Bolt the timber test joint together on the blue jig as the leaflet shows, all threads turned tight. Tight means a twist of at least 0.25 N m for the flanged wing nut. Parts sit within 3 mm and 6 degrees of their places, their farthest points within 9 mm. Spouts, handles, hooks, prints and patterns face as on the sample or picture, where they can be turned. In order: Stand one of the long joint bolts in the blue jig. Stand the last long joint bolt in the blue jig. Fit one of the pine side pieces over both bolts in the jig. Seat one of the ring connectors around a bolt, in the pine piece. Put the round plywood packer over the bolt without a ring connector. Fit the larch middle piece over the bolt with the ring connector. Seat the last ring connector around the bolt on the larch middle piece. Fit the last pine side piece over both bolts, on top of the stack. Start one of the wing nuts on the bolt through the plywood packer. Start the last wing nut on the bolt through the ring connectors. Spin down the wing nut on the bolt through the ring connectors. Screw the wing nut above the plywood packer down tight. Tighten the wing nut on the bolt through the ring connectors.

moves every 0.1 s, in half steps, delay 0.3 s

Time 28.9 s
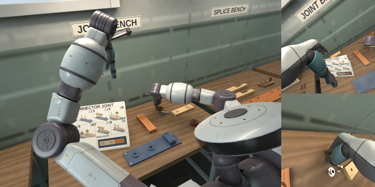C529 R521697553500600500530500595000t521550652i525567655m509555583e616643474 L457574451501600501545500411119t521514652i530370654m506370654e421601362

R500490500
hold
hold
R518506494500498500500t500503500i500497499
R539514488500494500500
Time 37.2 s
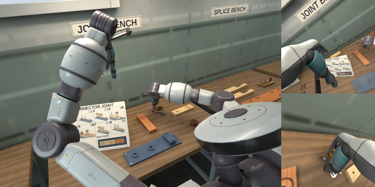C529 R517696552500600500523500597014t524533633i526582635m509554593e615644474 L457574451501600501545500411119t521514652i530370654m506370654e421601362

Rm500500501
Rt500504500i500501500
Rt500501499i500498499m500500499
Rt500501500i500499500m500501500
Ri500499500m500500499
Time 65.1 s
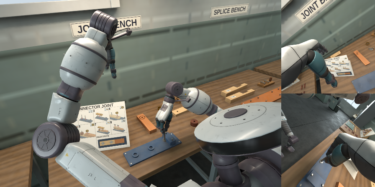C529 R521671447501600500430500429000t521545653i524571655m509556579e632679466 L457574451501600500545500411119t521514652i530370654m506370654e421601362

R391506476500468503500e371492490
R393510480500470503500e390472493
R400526483502468501500e407460494
R415540485502468501500e416474489
R444548490502476501500
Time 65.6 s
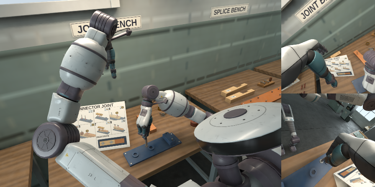C529 R493672440500600499453499412000t521545653i524571655m509556579e599677467 L457574451501600500545500411119t521514652i530370654m506370654e421601362

R474544497500488503500
R496526502
hold
R503498500
hold
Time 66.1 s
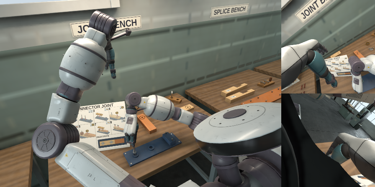C529 R477682437500600499472499404000t521545653i524571655m509556579e581674464 L457574451501600500545500411119t521514652i530370654m506370654e421601362

hold
Re511470512
Re522440523
R502498501e527420527
R501500498500500500500e525422523
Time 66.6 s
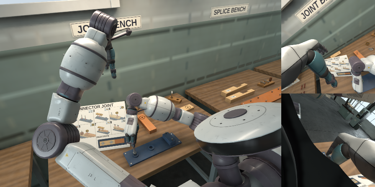C529 R478682437500600499471499404000t521545653i524571655m509556579e582675464 L457574451501600501545500411119t521514652i530370654m506370654e421601362

R500498500e523420519
Re523422516
Re518420512
Rt503513496e514422509
Re513420506
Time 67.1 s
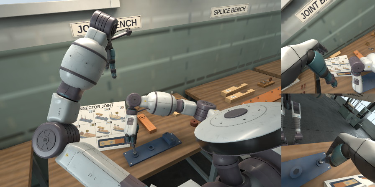C529 R478682437500600500471500404000t521545653i524571655m509556579e587657470 L457574451501600501545500411119t521514652i530370654m506370654e421601362

Re509422502
Re504422498
Re504422495
Re501424493
Re499424489
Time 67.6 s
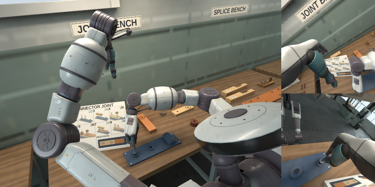C529 R478682437500600500471500404000t522545653i524571655m509556579e591636472 L457574451501600500545500411119t521514652i530370654m506370654e421601362

Re494420485
Re491424482
Re490432481
Re488428477
Re488442480
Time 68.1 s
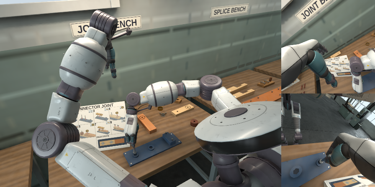C529 R478682437500600499471499404000t522545653i524571655m509556579e591616469 L457574451501600501545500411119t521514652i530370654m506370654e421601362

hold
R500500500
hold
hold
hold
